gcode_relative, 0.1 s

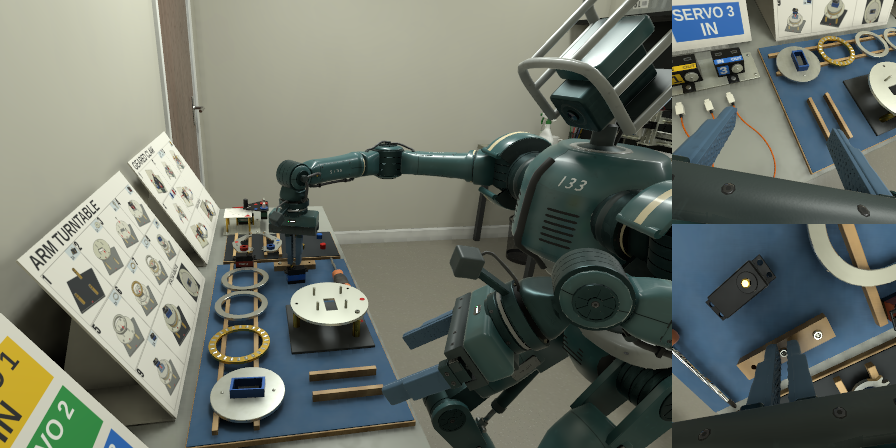R 570 -252 37, -1 0 -100, 95 -31 0, 9. L 490 309 170, 66 -39 -64, -51 -86 -1, 91. Base. Camera 650 693 495, -17 -92 -36, -98 17 3

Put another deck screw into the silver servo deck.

T1 G91 G1 X0.0 Y0.0 Z0.0 A0.0 B0.0 C0.0 S0.0
